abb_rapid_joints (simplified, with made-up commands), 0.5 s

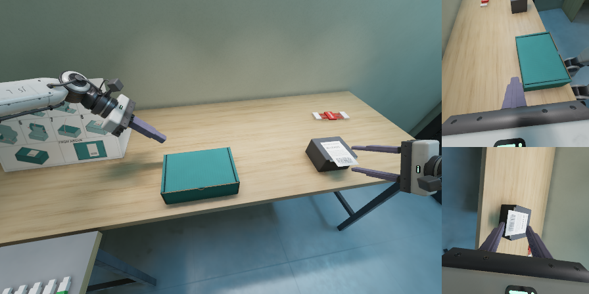R joints 107 92 -128 103 -68 21 -114, 520 -431 888, 71 32 -63, 63 10 77, 60. L joints 97 48 -113 70 -39 59 -77, 579 212 912, 11 -64 -76, -98 -17 1, 0. Torso joints 345. Base. Head 1 46. Camera 152 2 1315, 70 1 -72, 2 -100 0
T_ROB_R: MoveAbsJ [106.9,92.1,-128.2,102.6,-67.7,21.2,-114.3], v10, fine, tool0;
T_ROB_R: g_MoveTo 59.6;
T_ROB_L: MoveAbsJ [96.6,47.8,-113.1,70.3,-38.5,59.0,-76.6], v10, fine, tool0;
T_ROB_L: g_MoveTo 0.0;
Set_torso [344.9];
Set_base [0.0,0.0,0.0];
Set_head [1.1,45.9];

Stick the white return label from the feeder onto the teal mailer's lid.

T_ROB_R: MoveAbsJ [104.4,87.2,-129.6,100.2,-64.9,16.5,-115.1], v50, fine, tool0;
T_ROB_L: g_MoveTo 0.3;
Set_base [-0.1,0.0,0.0];
Set_head [1.2,45.8];
